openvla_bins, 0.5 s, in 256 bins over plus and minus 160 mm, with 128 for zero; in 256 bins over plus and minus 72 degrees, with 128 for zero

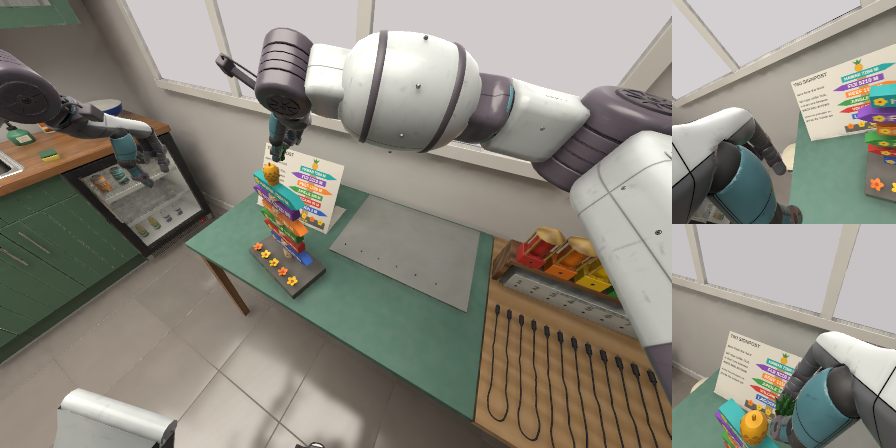R -137 -180 559, -40 53 75, 34 -67 66, 3, tips 22 41 153, 24 73 154, 9 56 79. L -456 -129 565, 0 70 71, -4 71 -70, 26, tips 22 -26 153, 22 -90 155, 9 -55 93. Base. Head 12 46. Camera 751, 0 -70 -71

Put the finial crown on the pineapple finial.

104 124 137 128 131 125 0 128 128 128 128 128 128 128 128 128 128 128 128 128 128 128 55 128 128 128 128 128 128 128 128 128 128 128 128 128 128
